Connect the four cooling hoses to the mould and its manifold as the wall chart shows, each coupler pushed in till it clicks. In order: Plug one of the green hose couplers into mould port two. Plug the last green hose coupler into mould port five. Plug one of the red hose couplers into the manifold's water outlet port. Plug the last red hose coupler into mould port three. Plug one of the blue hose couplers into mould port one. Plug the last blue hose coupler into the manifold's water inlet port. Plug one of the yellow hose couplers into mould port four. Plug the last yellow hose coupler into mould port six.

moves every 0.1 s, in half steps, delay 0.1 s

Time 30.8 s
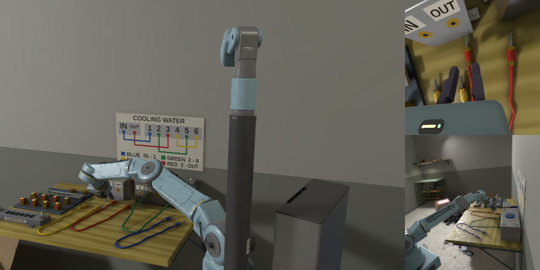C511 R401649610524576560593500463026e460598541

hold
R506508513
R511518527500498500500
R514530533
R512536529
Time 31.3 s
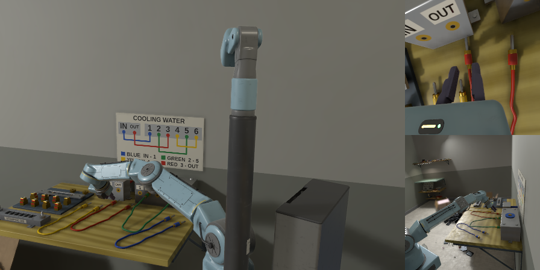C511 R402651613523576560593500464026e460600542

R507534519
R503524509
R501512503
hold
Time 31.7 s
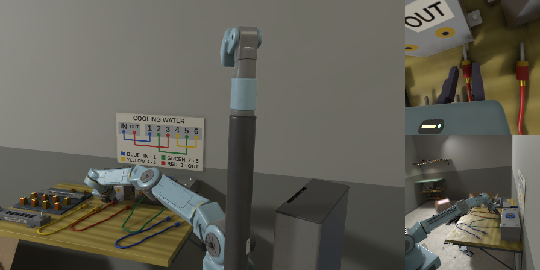C511 R403658617523576560593500464026e459607542

hold
R500500500500498500474
hold
hold
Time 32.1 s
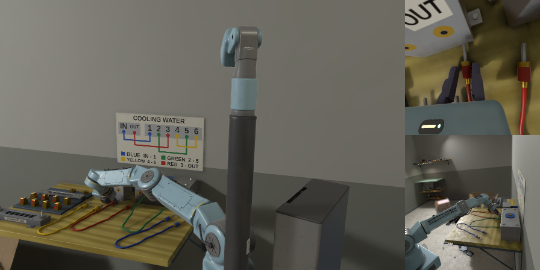C511 R403659617523576561594500465026e459607543

hold
hold
hold
hold
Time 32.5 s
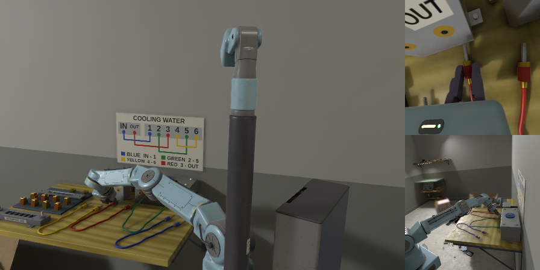C511 R403659617522576561594500465015e460607543

hold
R497482493
R496466488501498506500
R494456491506492516500
R495456497510486525500
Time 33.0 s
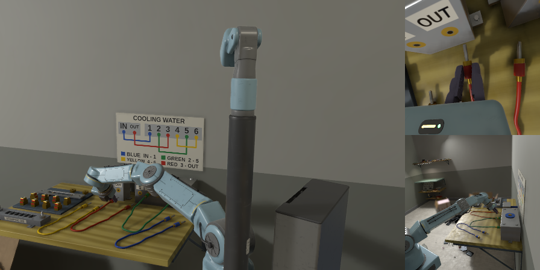C511 R403654616519576562594504466015e461603543

R496466499508486524500
R499484502503492514500
R499498504
hold
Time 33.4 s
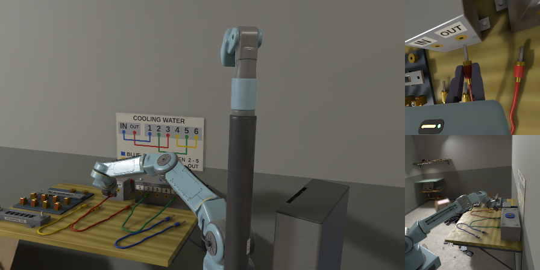C511 R402649616504575566595518474015e473593549

R499500502
hold
hold
hold
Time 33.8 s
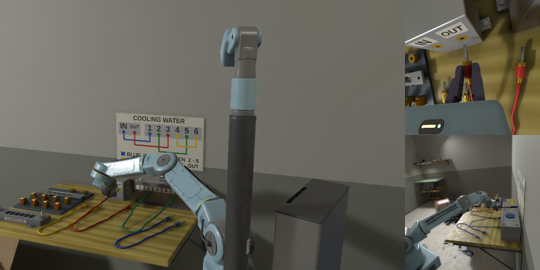C511 R402649616504575566595517474015e472594549

R501498506501498506500
R501496510501498513500
R501496510501498513500
R499498509502498508500
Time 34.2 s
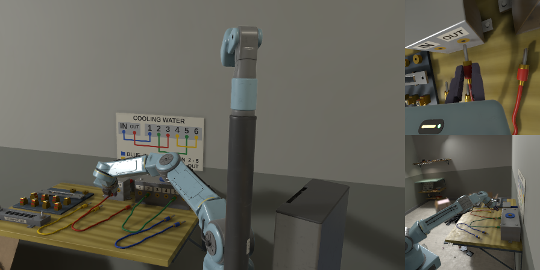C511 R402648618499575566594523475015e475593550

R502500511
R505500518
R507500522
R508502527
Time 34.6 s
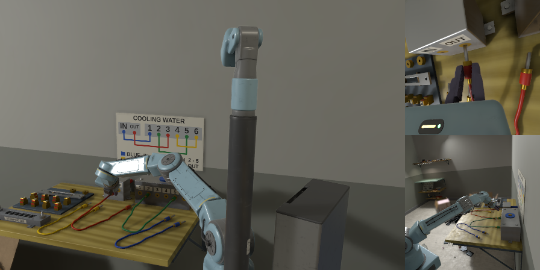C511 R402648619497575566594525476015e476594551

R507502529
hold
hold
R503502517
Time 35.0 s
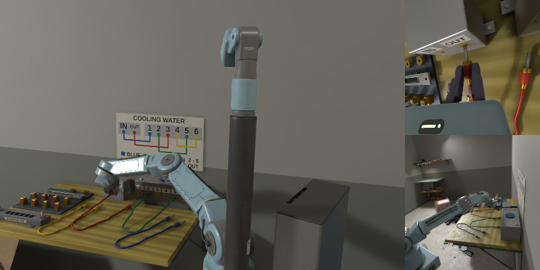C511 R402648619497576565594525475015e476594551

R503502507
R502502501
R501500496502500501500
R498500492
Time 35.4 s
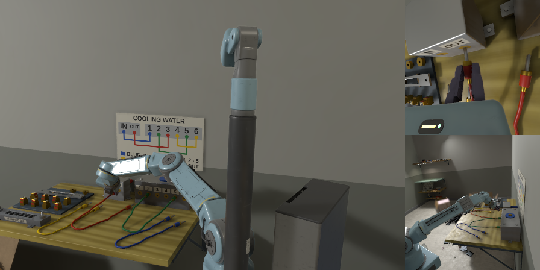C511 R403648620497574567594526476015e477594552

R499500494
hold
hold
hold
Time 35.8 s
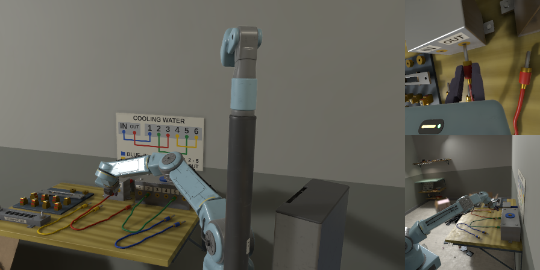C511 R402648618497574567594526476015e477593551

hold
R501500506
R502500511
R505500515
R505500518
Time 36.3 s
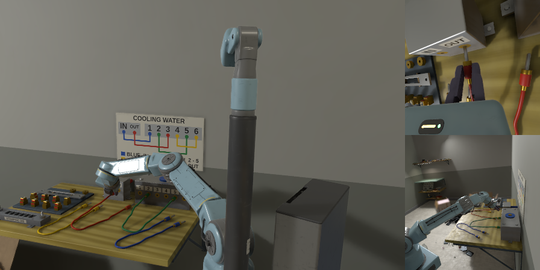C511 R403648620497574567594526476015e477594551

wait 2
R501500503
hold
R502500504
R506500516
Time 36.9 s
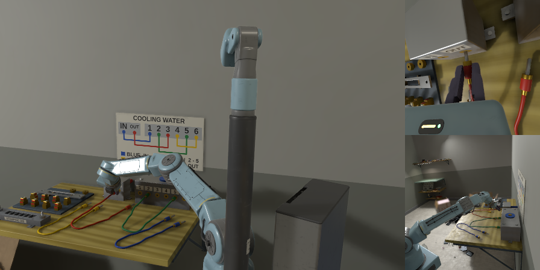C511 R403648622497575567594526476015e477595552

R512502529
R516502534
R516504534
R515502529
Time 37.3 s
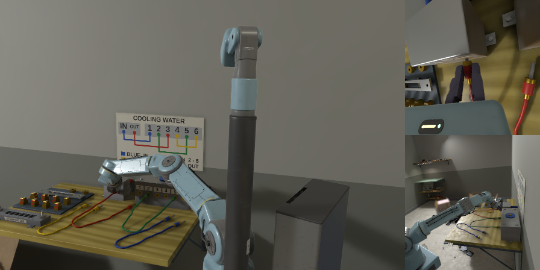C511 R404648625496575567594526477015e477596552

R513502528
hold
R512502525
R506502516
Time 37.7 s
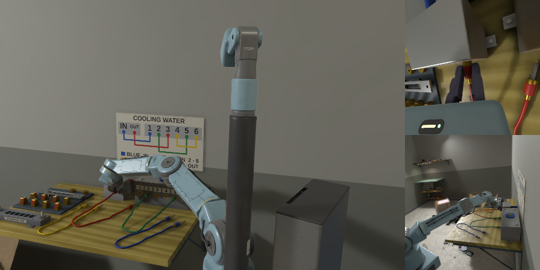C511 R404648626496575566594525477015e476597552

R501500506
R501500503
hold
hold
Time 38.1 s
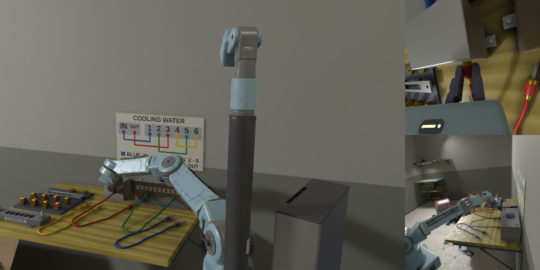C511 R404648626496575566594526477015e476596552

R502500504
R500500500
hold
hold
hold
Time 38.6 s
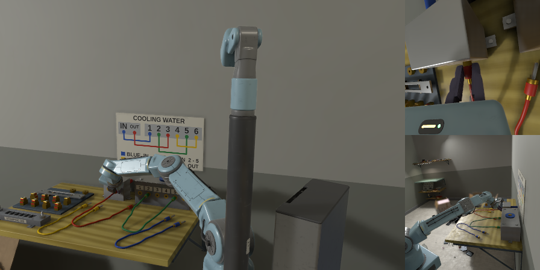C511 R404648626496575567594526476015e476596552

hold
hold
R499500497
R498500496
hold
hold
R498500496500500500511
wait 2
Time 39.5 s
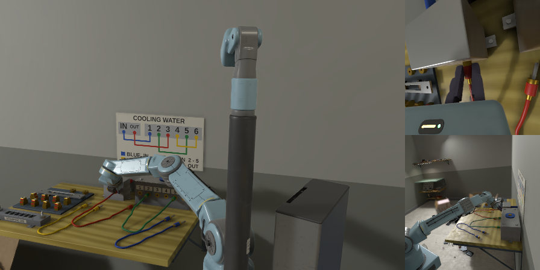C511 R404648626497574567594526476018e476596552

hold
hold
hold
R499484490
R503470481500500500500
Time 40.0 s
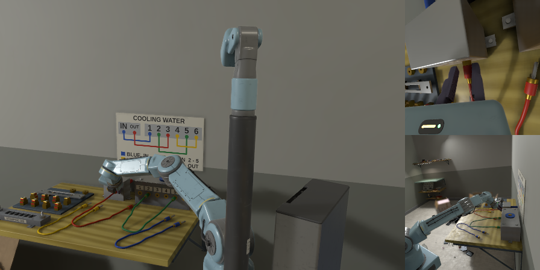C511 R404648625497574567594526476026e476596552

R515466462499506494500
R529478445494514487500e510456492
R548504424489526476500e502462487
R562526409488534471500
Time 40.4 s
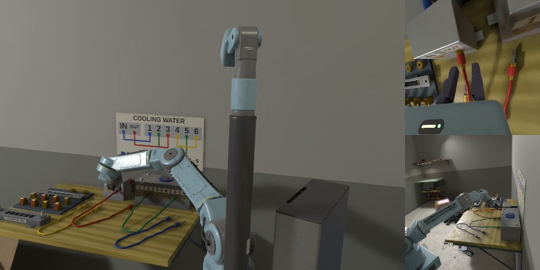C511 R409643616507576565593519468026e479588551

R558532416489530473500
R545526436492522480500
R527516463495514489500
R511508483
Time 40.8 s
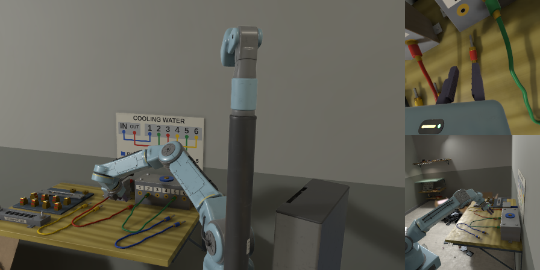C511 R420648600531576556587501450026e477582548

hold
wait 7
R502500501
hold
hold
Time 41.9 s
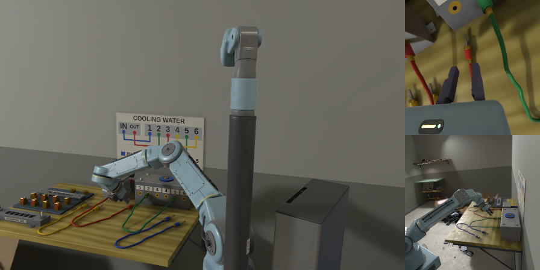C511 R421649599533577555586500449026e478582548

hold
R508510513
R518520527
R521530533498498499500
R516536527
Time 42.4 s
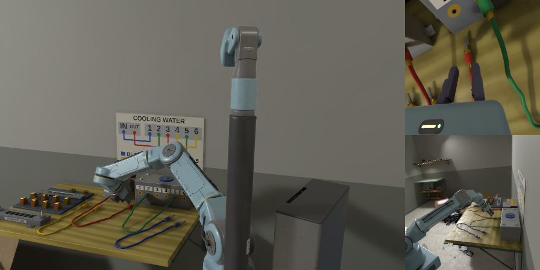C511 R423651602533577555586500449026e479583549

R509532515
R506526509
R502512504
hold
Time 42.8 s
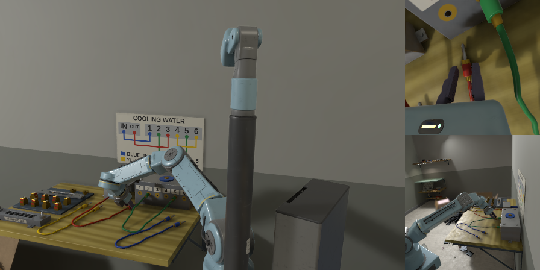C511 R426658606532577555586500450026e480588551

hold
R498500499500500500474
hold
hold
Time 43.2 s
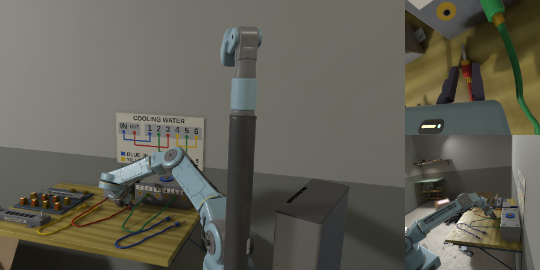C511 R425658606532577555586500450023e480588551

hold
hold
hold
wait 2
R501488498
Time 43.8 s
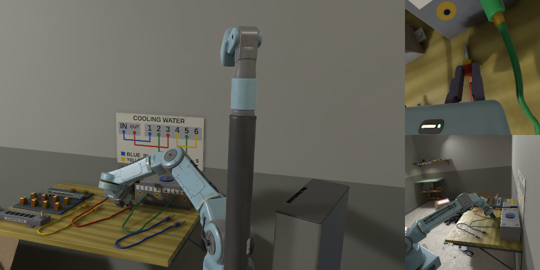C511 R425658606532577555586500450015e480588551

R501470498
R500442500500498500500
R501424498500496500500
R517426489502492501500
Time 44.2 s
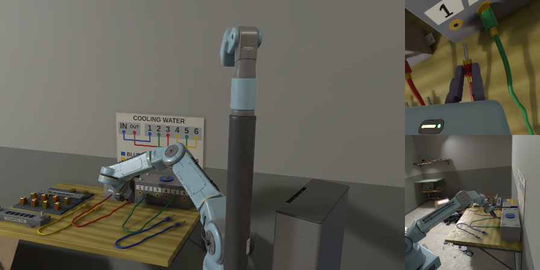C511 R426649606532577556587500451015e481584550

R538440482500486500500
R565462474500482500500
R581484467500478500500e602446505
R581508467500480500500e598464507
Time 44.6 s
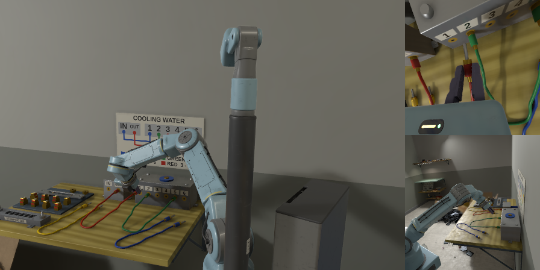C511 R436639601525577559592500461015e493570549

R574526475500482500500
R550538493500486500500
R526540515500492500500
R508532520498496499500
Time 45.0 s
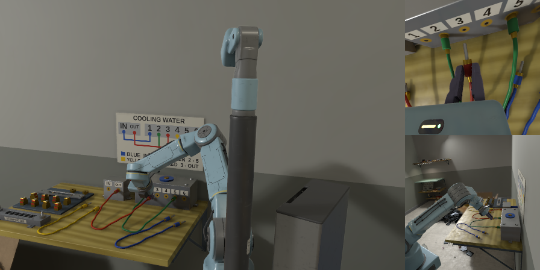C511 R450644598518577562596500472015e510565551

R503514514
R503500509
R504498512
R502500511
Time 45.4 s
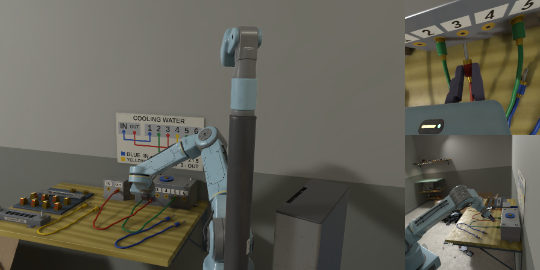C511 R451647601517577562596499474015e511568553

R502500508
hold
R501500503
hold
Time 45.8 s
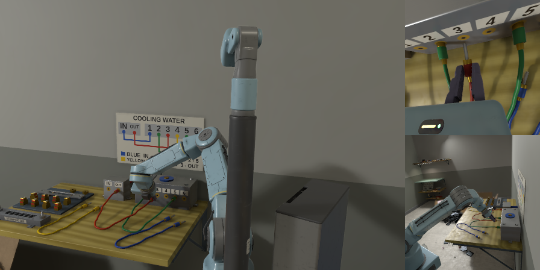C511 R451647602517577561596499473015e512569553

R500500500
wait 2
R503500507499498502500
R506498513499496502500
R506500513
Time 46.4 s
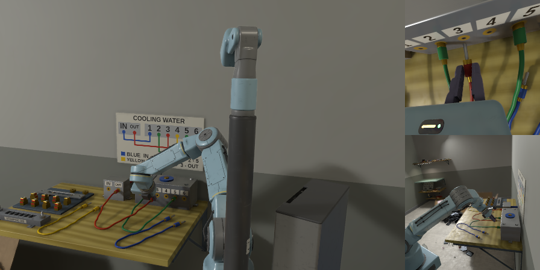C511 R451647603517577561597500474015e512569553

R502500511
R503500514
R506500516
R504500512500498500500
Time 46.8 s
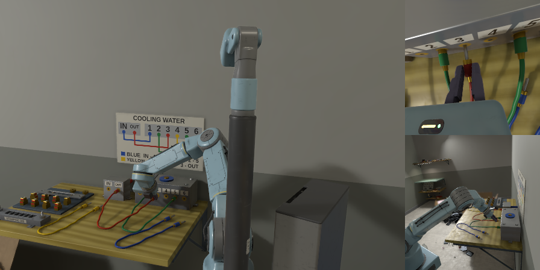C511 R452647606516577561597500475015e513570554

hold
hold
R506502516
R512502532
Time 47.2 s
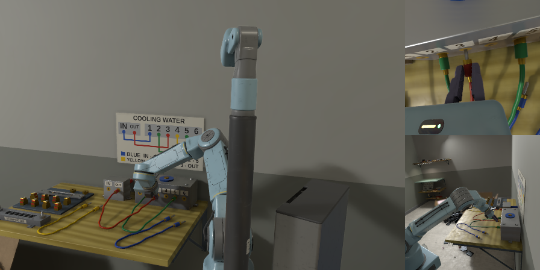C511 R453647607515578561597500476015e514570554

R514504533
R513504530
R512504525
R512502522
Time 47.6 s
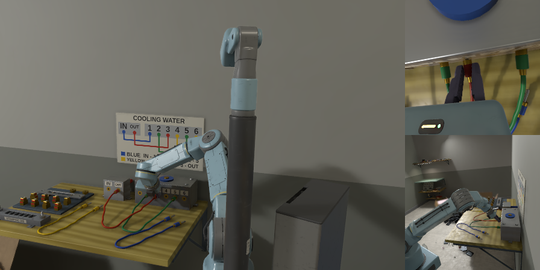C511 R454647612515578561597500476015e515572555

hold
R510502518
R505500511
R500500500
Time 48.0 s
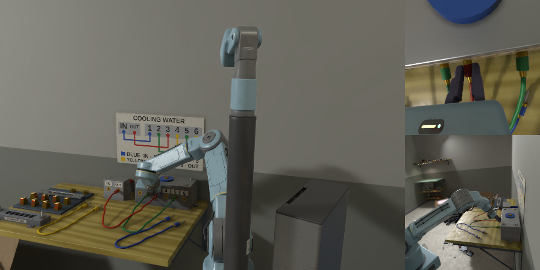C511 R454647612514578560597500477015e515572555

R499498497
hold
hold
R501498498500502500511
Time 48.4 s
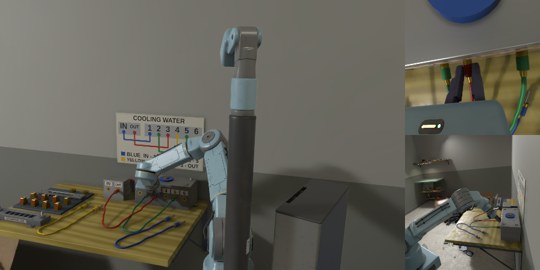C511 R454647612515578561597500476015e515572555

hold
hold
R500500500
hold
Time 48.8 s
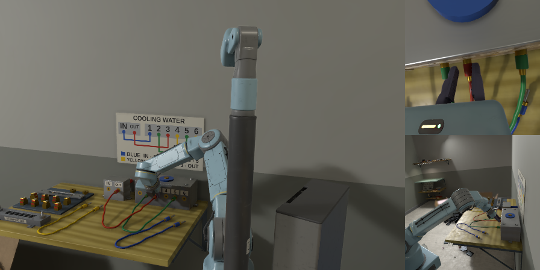C511 R454647612516578561597500475026e515571555

hold
R499486494
R498470484
R504460464500506500500
R511462443501514498500
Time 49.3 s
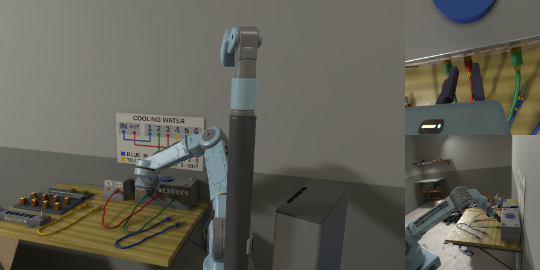C511 R454643609516578561597500475026e515569553

R524474413501524498500e500456474
R533490388501534498500
R542504379500538500500
R538512381500538500500
